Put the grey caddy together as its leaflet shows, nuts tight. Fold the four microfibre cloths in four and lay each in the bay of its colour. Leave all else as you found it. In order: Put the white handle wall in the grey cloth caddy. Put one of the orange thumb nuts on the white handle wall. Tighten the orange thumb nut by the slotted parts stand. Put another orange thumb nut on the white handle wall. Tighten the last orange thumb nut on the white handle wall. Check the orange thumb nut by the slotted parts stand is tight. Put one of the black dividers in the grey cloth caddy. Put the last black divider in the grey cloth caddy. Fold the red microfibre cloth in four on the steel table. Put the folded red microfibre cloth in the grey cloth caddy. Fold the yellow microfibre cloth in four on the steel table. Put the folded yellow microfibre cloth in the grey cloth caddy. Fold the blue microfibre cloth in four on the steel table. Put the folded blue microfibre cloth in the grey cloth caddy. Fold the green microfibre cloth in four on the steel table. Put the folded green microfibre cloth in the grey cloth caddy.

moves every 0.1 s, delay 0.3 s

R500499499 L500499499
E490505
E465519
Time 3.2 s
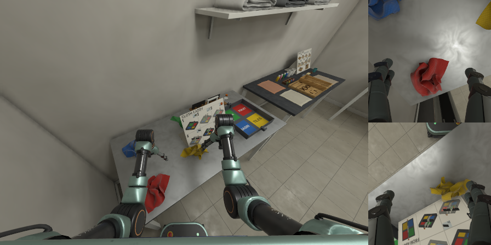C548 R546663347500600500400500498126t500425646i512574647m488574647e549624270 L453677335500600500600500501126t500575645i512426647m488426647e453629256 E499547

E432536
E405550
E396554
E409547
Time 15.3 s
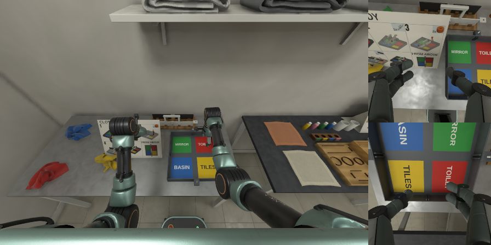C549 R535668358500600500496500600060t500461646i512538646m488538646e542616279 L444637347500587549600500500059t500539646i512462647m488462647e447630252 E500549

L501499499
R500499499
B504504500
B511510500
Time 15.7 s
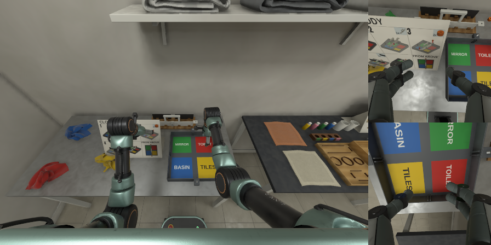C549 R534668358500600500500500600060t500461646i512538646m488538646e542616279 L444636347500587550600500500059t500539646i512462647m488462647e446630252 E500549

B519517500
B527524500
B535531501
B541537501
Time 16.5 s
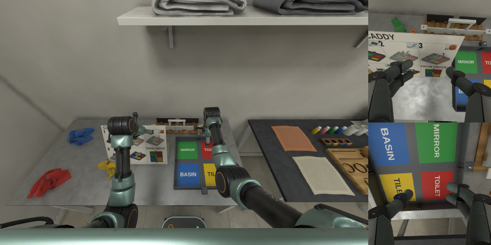C549 R534669359500600500499500600060t500461646i512538646m488538646e539616282 L443636348500587550600500500059t500539646i512462647m488462647e444630256 E500549

B554548501
B551546501
B550544500
B546541501
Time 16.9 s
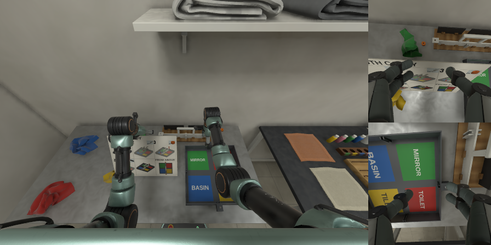C549 R534669359500600500499500600060t500461646i512538646m488538646e540616282 L444636348500587550600500500059t500539646i512462647m488462647e444630255 E500549

B540536501
B534530500
B527524500
B520518500
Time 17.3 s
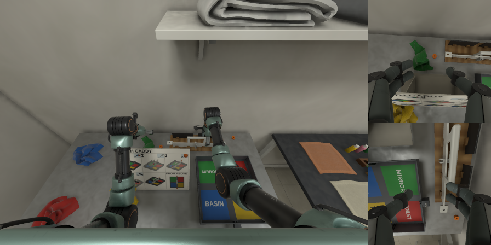C549 R535669358501600500499500600060t500461646i512538646m488538646e541616280 L444636347500587550600500500059t500539646i512462647m488462647e445630253 E500549

B511510500
hold
hold
hold
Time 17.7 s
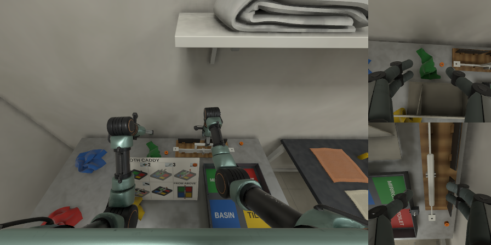C549 R535669358501600500499500600060t500461646i512538646m488538646e543616278 L444636347500587550600500500059t500539646i512462647m488462647e447630251 E500549

hold
hold
hold
hold
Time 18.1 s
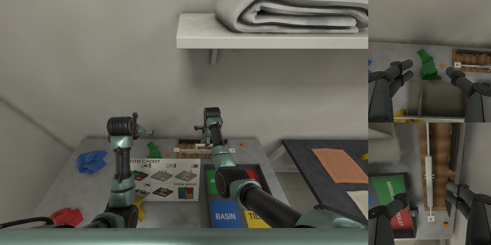C549 R534668359500600500499500600060t500461646i512538646m488538646e541616280 L444636347500587550600500500059t500539646i512462647m488462647e446630253 E500549

hold
hold
hold
R503508498500501500500t500503500i500498500m500498500
